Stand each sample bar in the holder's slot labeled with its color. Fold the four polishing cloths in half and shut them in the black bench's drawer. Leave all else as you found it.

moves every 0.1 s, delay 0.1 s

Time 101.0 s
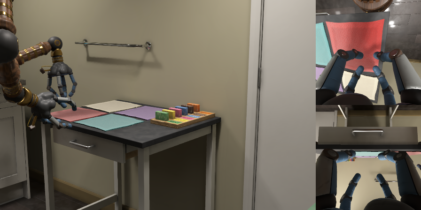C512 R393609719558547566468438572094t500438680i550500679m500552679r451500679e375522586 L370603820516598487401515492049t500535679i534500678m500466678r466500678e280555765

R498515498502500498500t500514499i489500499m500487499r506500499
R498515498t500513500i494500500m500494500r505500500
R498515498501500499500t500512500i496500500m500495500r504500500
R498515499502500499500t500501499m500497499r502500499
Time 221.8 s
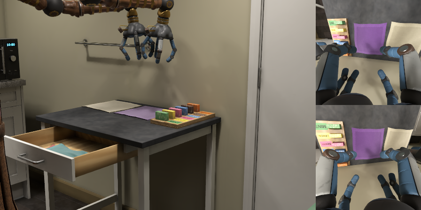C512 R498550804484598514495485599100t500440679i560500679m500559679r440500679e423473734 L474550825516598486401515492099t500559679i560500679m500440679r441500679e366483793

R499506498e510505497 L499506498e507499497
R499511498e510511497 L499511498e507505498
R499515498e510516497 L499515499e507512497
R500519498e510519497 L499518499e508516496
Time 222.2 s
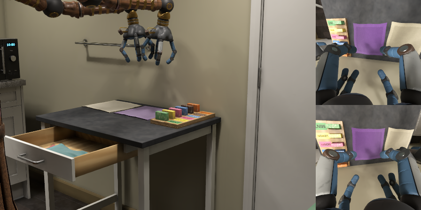C512 R498553804484598514495485599100t500440679i560500679m500559679r440500679e423475734 L474553825516598486401515492099t500559679i560500679m500440679r441500679e366485793

R500523498e511522496 L499522499e508519495
R499525498e511524496 L499525498e508520495
R499523498e510523496 L499524498e508519495
R499522498e510522496 L498522498e508518495
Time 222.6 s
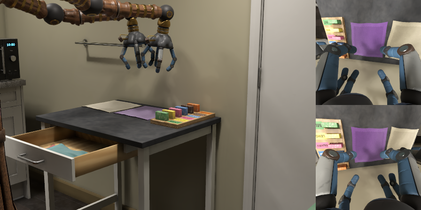C512 R498564804484598514495485599100t500440679i560500679m500559679r440500679e423485734 L474563825516598486401515492099t500559679i560500679m500440679r441500679e366495793

R499519498e510520497 L498518498e507516496
R499519498e510520497 L499518498e508516496
R499520498e510521497 L499520498e508517496
R500521498e511522496 L499521498e508518495
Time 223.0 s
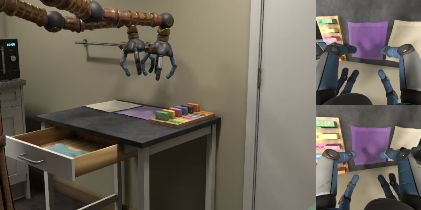C512 R498573804484598514495485599100t500440679i560500679m500559679r440500679e423494734 L474573825516598486401515492099t500559679i560500679m500440679r441500679e366504793

R500519498e511520497 L499519498e507517496
R499519498e510520497 L499520498e507517496
R499518499e509520497 L499519498e507517496
R499520498e510521497 L499519498e508517496
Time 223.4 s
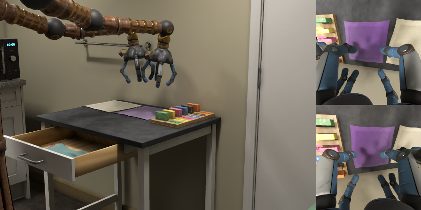C512 R498583804484598514495485599100t500440679i560500679m500559679r440500679e423503734 L474582825516598486401515492099t500559679i560500679m500440679r441500679e366513793

R499520498e510522497 L499519499e508517496
R499521498e510522497 L499520499e507518496
R499520498e510521497 L499520498e507518496
R499519499e510520497 L499519498e507517496
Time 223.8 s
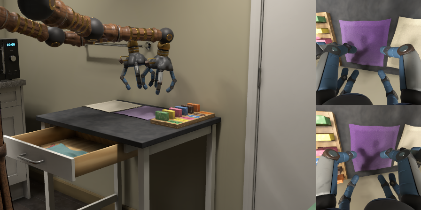C512 R498592804484598514495485599100t500440679i560500679m500559679r440500679e423513734 L474592825516598486401515492099t500559679i560500679m500440679r441500679e366523793

R500519498e510521497 L499520498e507517496
R500520498e510522497 L498520498e507518496
R499519498e509521497 L499519499e507518496
R499520499e509521497 L499519499e507518496
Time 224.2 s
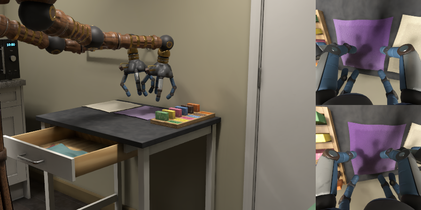C512 R498601804484598514495485599100t500440679i560500679m500559679r440500679e423522734 L474601825516598486401514492099t500559679i560500679m500440679r441500679e366532793

R499520499e509521497 L499520498e507518496
R499518498e509520497 L499518498e507517496
R499514498e508517498 L499514498e506515497
R499509498e508513498 L499509498e506510497
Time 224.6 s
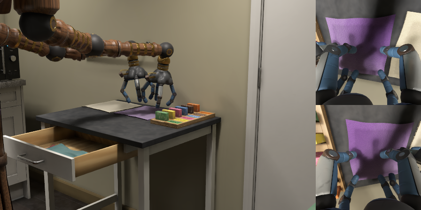C512 R498610804484598514495485599100t500440679i560500679m500559679r440500679e423531734 L474610825516598486401515492099t500559679i560500679m500440679r441500679e366541793

R499504498e509507498 L499504499e507504497
hold
hold
hold
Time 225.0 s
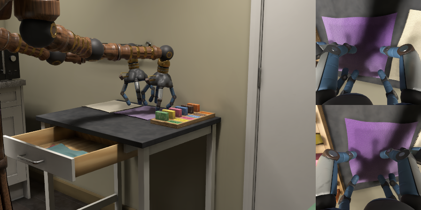C512 R498613804484598514495485599100t500440679i560500679m500559679r440500679e423535734 L474612825516598486401515492099t500559679i560500679m500440679r441500679e366545793

hold
R500503499 L499503499
R500506499 L499506499
R499508498 L499508498
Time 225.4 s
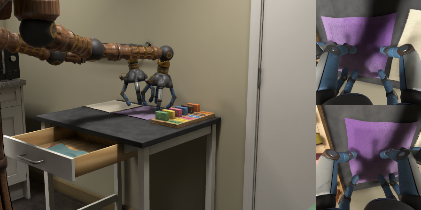C512 R498614804484598514495485599100t500440679i560500679m500559679r440500679e423535734 L474613825516598486401515492099t500559679i560500679m500440679r441500679e366545793

R499509498 L499509498
R499510499 L498511499
R499510499 L498511499
R499508498 L499509498
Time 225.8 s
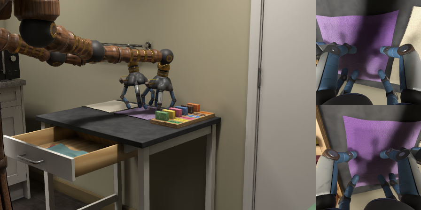C512 R498618804484598514495485599100t500440679i560500679m500559679r440500679e424537733 L473618825516598486401514492099t500559679i560500679m500440679r441500679e366546792

R499506498 L499506498
hold
L499501498
R499501499
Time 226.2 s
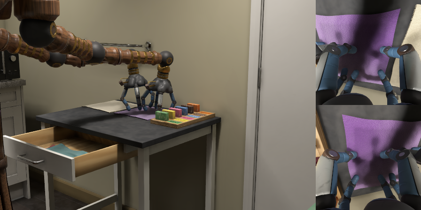C512 R498620804484598514495485599099t500440679i560500679m500559679r440500679e424538733 L473620825516598487401515492099t500559679i560500679m500440679r441500679e366548791

Lr499500500
R499500499 Lt500501500
Lr499499500
L499500499
Lr499499501
hold
R499501499 Lt500501501
hold
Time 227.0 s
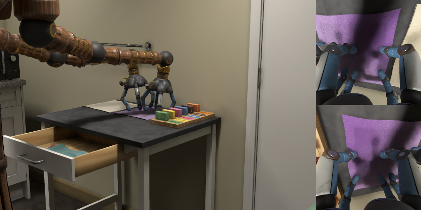C512 R498620804484598513495486599099t500440679i560500679m500559679r440500679e425538733 L474620825516598487401514491100t500560679i560500679m500440679r441500679e367547791

R499500499 Lr498499501
Rt500499500 L499500498
Rr499500500 Lt500501500
Rt500500499i499500500m500499500r500499500 Lt500499500i499500500r500499500
Rt500503499i495500499m500495499r504500499 L498500499t500497499i496500499m500503499r503499499
R499501498t500508499i488500498m500488498r512500498 Lt500493498i491500498m500509498r509500498
R500500498t500515497i479500494m500479494r522500494 L498500499t500487497i482500496m500518496r519500496
R500500498t500523494i470500490m500470490r531500490 L498500499t500480495i473500492m500527493r528500492
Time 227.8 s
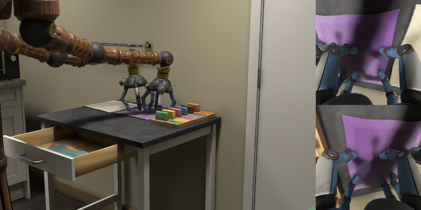C512 R498620804484598513495486599092t500442678i554500678m500554678r444500678e424539733 L473620825515598487401514492093t500557678i556500678m500444678r443500678e367548791

R500500498t500520495i476500492m500476492r525500492 L498499500t500481494i474500491m500526492r527500491
R500499497t500493504i513500506m500513506r487500506 L498499500t500506503i510500504m500490504r490500504
R500499497t500484506i523500509m500523509r477500509 L497499499t500514505i520500507r480500507
R500499497t500490504i517500506m500517506r483500506 L497499499t500510505i515500507m500485507r484500507
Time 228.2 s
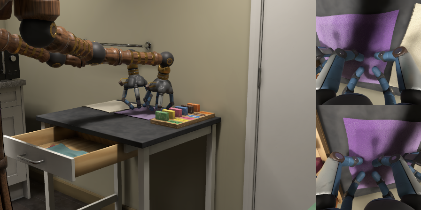C512 R499621803484598514495485599050t500462675i531500672m500531672r469500672e425539733 L473621826516598486401515492053t500539674i533500672m500467673r468500672e366548792

R501499497t500497501i507500501m500507501r494500501 Lt500503501i506500502m500494502r494500502
R501500497i500500501m500500501r498500501 L498500500t500501501i501500501m500500501r498500501
R501501497t500499501i499500500r499500501 L498501500t500498500i497500499m500504499r502500500
R501501498t500500501m500499499 L498501500t500495499i491500498m500510497r508501498
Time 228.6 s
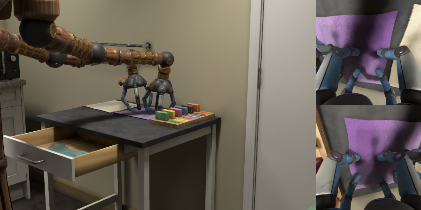C512 R499621803484598514495485599078t500452678i549500679m500549679r452500678e425539733 L472621826516598486401515492079t500549679i549500679m500450679r452499678e366548792

R501501497t500506499i490500497m500490497r509499498 L497501500t500489496i483500494m500517494r516501495
R501501497t500512496i482500494m500482494r517499494 Lt500485495i479500493m500521493r521501493
R501501497t500519493i473500490m500473490r527499490 L498500499t500485495i479500492m500520493r520500492
Rt500515494i479500492 L498500499t500508504i510500505m500490505r490500505
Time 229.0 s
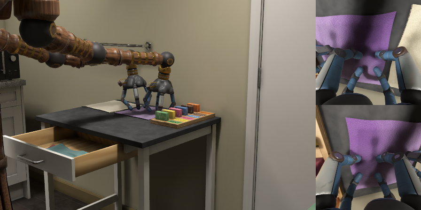C512 R499621802484598513495486599062t500459677i540500676m500540676r460500676e425539732 L472621827515598486401514492051t500538675i533500674m500467674r467500674e365548792

R500499498t500509497i488500496m500488496r512500496 Lt500510505i516500507
R500499498t500488507i518500509m500518509r482500509 L498499500t500507504i514500506m500486506r486500506
R500500497t500486507 L497500500t500503503i504500502r495500502
R500500497t500491505i515500507m500515507r485500507 L497502500t500501500i497500499m500504499r502500500
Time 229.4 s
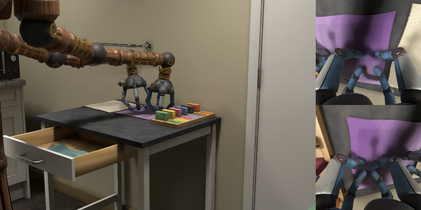C512 R500621802484598514495485599035t500470674i524500672m500524672r476500672e426539732 L472621827516598486401515492060t500539677i541500678m500459678r462500678e365548792

R501501498t500497502 Lt500494498i487500496m500514496r511500497
Rt500497502 L497501501t500489496i479500492m500522492r520501493
R501501497t500501500i495500499m500495499r502500500 L497501501t500483493i474500488m500526488r526501488
R502501497t500507497i486500495m500486495r511500496 Lt500486494i480500491m500520490r520500490
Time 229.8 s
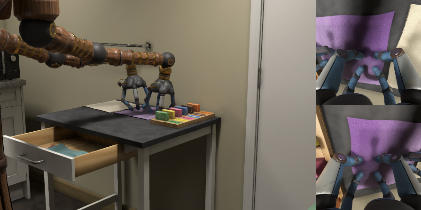C512 R500621802484598514495485599057t500463678i539500679m500540679r464500678e426539732 L471622827516598486401514492042t500533676i529500675m500472675r472500675e365549792

R502501497t500515494i477500490m500477490r521500491 L499500499t500491497i489500496m500511496r511500496
R499499498t500518492i473500487m500474487r526500487 L499499498t500514508i521500512m500478512r478500512
Rt500514494 Li523500512
Rt500508497i489500496m500490496r511500496
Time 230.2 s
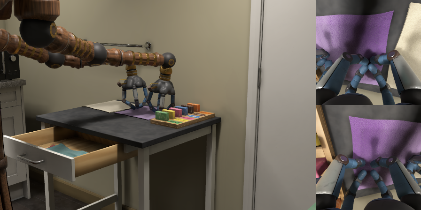C512 R501622801484598514495485599020t500478672i517500670m500518670r483500670e426540732 L471622828516598486401515492019t500523673i516500671m500484671r484500671e364549792

Rt500505499m500494499 Lt500508503r491500502
Rt500504500i495501499m500494499r506501499 Lt500507503r492500502
Rt500484509i522501511m500520511r478501511 Lt500507503r492500502
Rt500480508i526501511m500524510r474501511 Lt500508503m500499500r492500503
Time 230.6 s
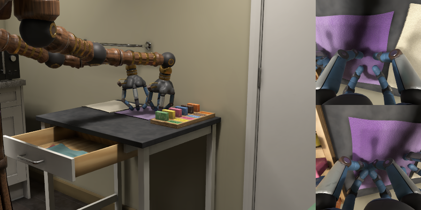C512 R501622801484598514495485599007t500485671i510499668m500511669r490499668e426539732 L471622827516598486401515492047t500532677i535500679m500465679r468500677e365549792

Rt500483506m500521508 Lt500508503
Rt500492502r490500503 Lt500509503r493500502
Rt500495502r495500502
Rt500495501i501500500r496500501 Lt500509503r493500502
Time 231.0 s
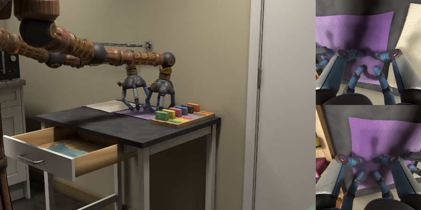C512 R500621801484598514495485599047t500467678i534500679m500534679r468500678e426539732 L471621827516598487401515492049t500533678i535500679m500465679r466500678e365549792

R500498499t500499501i499500500m500499500r499500501 L498500499t500501501i497500499m500503499r501500500
R500495499t500508497i487500495m500487495r511500496 L498497499t500496499i492500497m500508497r507500498
R500493498t500506498i491500496m500491496r508500497 L498494499t500498499i495500498m500505498r504500499
R499492498t500491500i507500500m500508500r492500500 L498493499t500510500i510500500m500491500r491500500
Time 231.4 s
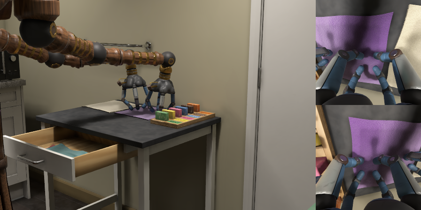C512 R501620802484598514495485599039t500470677i529500677m500528677r472500677e426539732 L471621827515598486401514492044t500533678i530500677m500469677r468500678e364549793

R498493499t500474502i528500503m500528503r472500503 L499494499t500523501i526500502m500475502r476500502
Rt500472502i531500503m500531503r468500503 L500496498t500524501i528500502m500472502r474500502
R499498499 Lr482500501
L500498497m500491500
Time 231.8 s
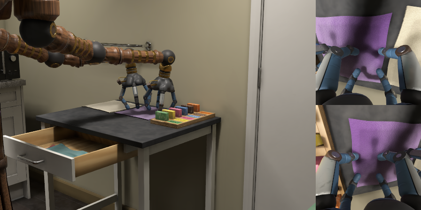C512 R500618802484598514495485599090t500444679i554500679m500554679r446500679e425538733 L471619828516598486401515492091t500556679i554500679m500446679r446500679e364548793

R499499499 Lt500502500
R498498499 L500498498
R497498500 L501498498
L501498497
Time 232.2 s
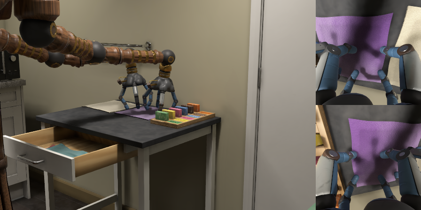C512 R500618802484598514495485599100t500440679i560500679m500559679r440500679e425538733 L471619827516598486401515492099t500560679i559500679m500440679r441500679e364548793

R498499500 L500498497
L500498497
R498498499 L500498497
R498498499 L501498497
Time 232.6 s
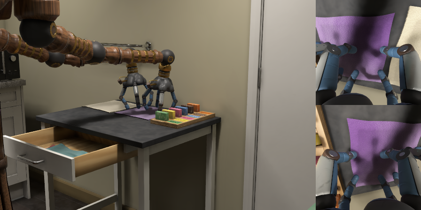C512 R500618802484598514495485599100t500440679i560500679m500559679r440500679e425538733 L472618827516598486401515492099t500560679i559500679m500440679r440500679e365548793

R498498500
L500498498
R499498499 L500498497
R498498499 L501498497
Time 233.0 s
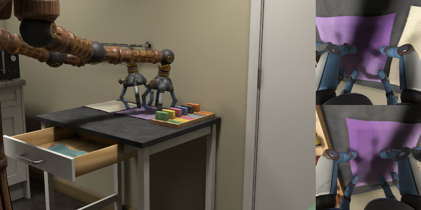C512 R499618803484598514495485599100t500440679i560500679m500559679r440500679e424538733 L472618826516598486401515492099t500560679i559500679m500440679r440500679e365547792

R498498500 L501498497
R498499500
R498499499 L500498497
R498498499 L500498497
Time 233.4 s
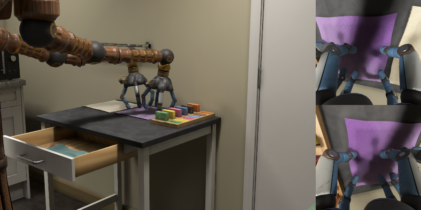C512 R499618803484598514495485599100t500440679i560500679m500559679r440500679e424538733 L473618826516598486401515492099t500560679i559500679m500440679r440500679e366547792

R498498499 L500498497
L500498497
R499499499
R499499499 L500498498
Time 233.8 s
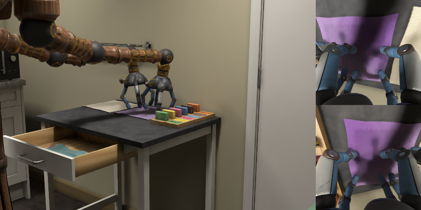C512 R498617804484598514495485599100t500440679i560500679m500559679r440500679e424538733 L474617825516598486401515492099t500560679i559500679m500440679r440500679e366547792

hold
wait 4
R499498499
L498499499
hold
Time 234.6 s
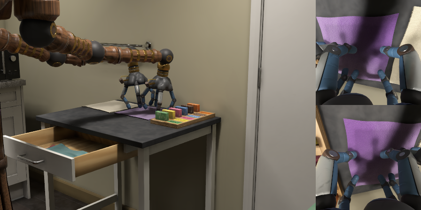C512 R498617804484598514495485599100t500440679i560500679m500559679r440500679e424538733 L474617825516598486401515492099t500560679i559500679m500440679r440500679e366547792

hold
hold
R499501498 L499500498
R499503498 L499502498
R499504498 L499504498
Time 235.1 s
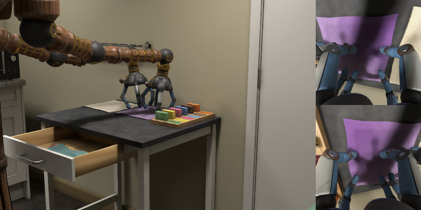C512 R498617804484598514495485599100t500440679i560500679m500559679r440500679e424538733 L473617825516598486401515492099t500560679i559500679m500440679r440500679e366547792

R500504498 L499504498
R500504498 L499503499
R500503498 L499502499
R499501499
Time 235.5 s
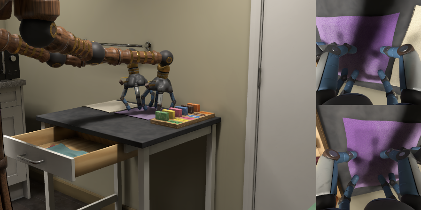C512 R498620804484598514495485599100t500440679i560500679m500559679r440500679e424539733 L473620825516598486401514492099t500560679i559500679m500440679r441500679e367548791

hold
hold
R499500498500499500500
L499500498r499501499
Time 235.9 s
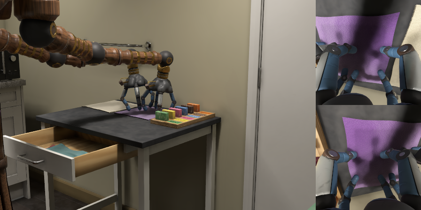C512 R498620804484598514495485599100t500440679i560500679m500559679r440500679e424539733 L473620825516598487401515492099t500560679i559500679m500440679r441500679e367548791

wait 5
Rt500500499 Lr499501501
Ri499500500r501500500 Lt500499500i499500500m500501500r501500501
R500499498t500504499i494500499m500494499r506500499 Lt500496499i494500499m500506499r504500500
Rt500510498i487500497m500487497r514500497 L499500499t500491498i487500497m500513497r512500498
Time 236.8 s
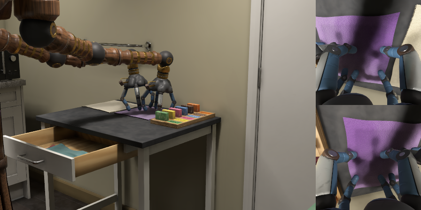C512 R498620804484598513494486599099t500440678i560500679m500559679r440500679e424539733 L473620825516598487401515492099t500559679i559500679m500440679r440500679e367548791

R500499498t500517497i477500494m500477494r524500494 L498500499t500484496i478500494m500522494r522500494
R500499498t500521495i472500491m500472491r529500491 L498499499t500483496i476500493m500524493r525500493
R500499497t500494502i509500503m500509503r491500503 L498499500t500489498i486500497m500514497r514500497
R500499497t500488504i517500506m500516506r483500506 Lt500510504i515500505m500485505r486500505
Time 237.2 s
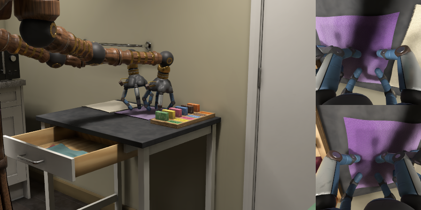C512 R498620803484598513494486599059t500458675i537500673m500537673r463500673e425539733 L473620825516598486401515492062t500543675i538500674m500462674r460500674e366548791

R500500498 L498499499
R501500498t500499501i504500501m500504501r495500501 L498499499t500507503i513500504m500487504r489500504
Lt500502500i505500501m500495501r496500501
R500499497t500502500i498500500m500498500r501500500 L498500499t500499500i500500501m500500501r500501500
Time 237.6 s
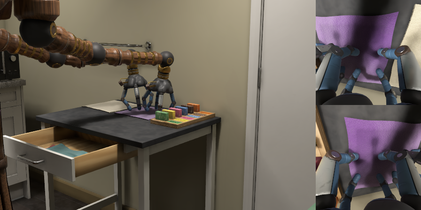C512 R499620803484598513494485599085t500448679i553500679m500552679r449500679e425539732 L473620826516598486401515492082t500551679i551500678m500449678r450500678e366548791

R500500497t500506499i491500498m500491498r509500498 Lt500497499i495500499m500505499r505501499
Rt500512496i481500494m500481494r519500494 L497500500t500492498i488500497m500512497r511501497
R500500498t500520493i472500489m500472489r529500489 Lt500487496i480500494m500520494r519500494
R500499498i478500492m500478492r522500492 L498500499t500484495i477500492m500523492r523500492
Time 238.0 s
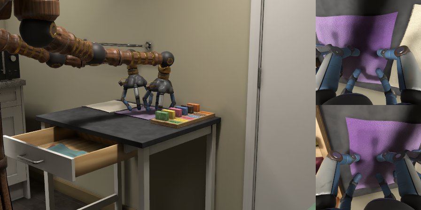C512 R499621803484598513494486599068t500455677i543500676m500543676r458500676e425540732 L472621826516598486401514492073t500547678i546500678m500454678r454500677e366548792

R501499498t500491504i513500506m500514506r486500506 L498500499t500489497i485500495m500515495r515500495
R501500498t500487506i520500509m500520509r479500509 L498500499t500509505i514500506m500486506r486500506
R500500497t500489505 L498500499r481500508
Rt500499501i504500502m500504502r495500502 L498500499t500509504i514500506m500486506r486500506
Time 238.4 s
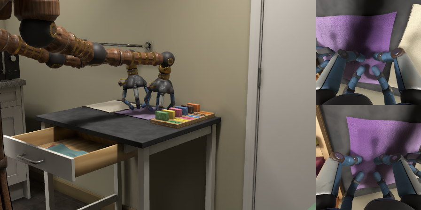C512 R500621803484598513494485599063t500457677i540500677m500539677r461500677e426540732 L472621826516598486401515492045t500535675i530500673m500470673r470500673e365549792

R500499497i496500500m500497500r503500500 L498501499t500504501i504500501m500496501r495500502
R501500497t500505498i489500497m500489497r510500497 L498502500t500502501i499500500m500501500r498500501
Rt500512496i480500493m500480493r520499493 L497501500
R500500498t500518493i474500488m500474488r526499489 L497501500t500500501i497500500m500503500r500500501
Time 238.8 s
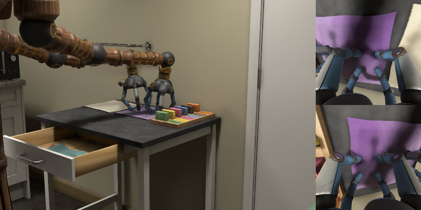C512 R500621802484598513494485599063t500458678i540500678m500540678r460501677e426540732 L472621826516598486401515492065t500541678i543500679m500456679r459500678e366549792

R500500498t500514495i481500492m500481492r519500492 L497502500t500496499i491500497m500509497r507501498
Rt500492505i515500507m500515507r485500507 L497501501t500489496i481500493m500519493r517501494
R500499498 L497501500t500482492i473500488m500527488r527501488
R501500498t500491505i517500508m500517508r483500508 L498500500t500483493i477500489m500523489r523500489
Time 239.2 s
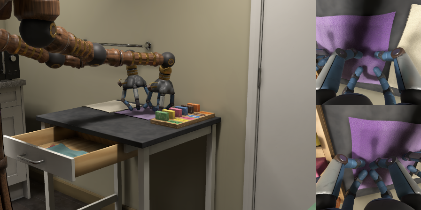C512 R500621802484598513494485599030t500472674i521500671m500521671r479500671e426540732 L471622827515598487401514492050t500536677i534500676m500466676r466500676e365549792

L498500499t500491497i488500495m500512495r512500495
R501500497t500500501i499500500m500499500r499500501 Lt500513508i520500511m500480511r480500511
R501500497t500504499i492500497m500492497r506500498 L498500499m500478512
R501500497t500509497i484500494m500484494r513500495 Lm500482508
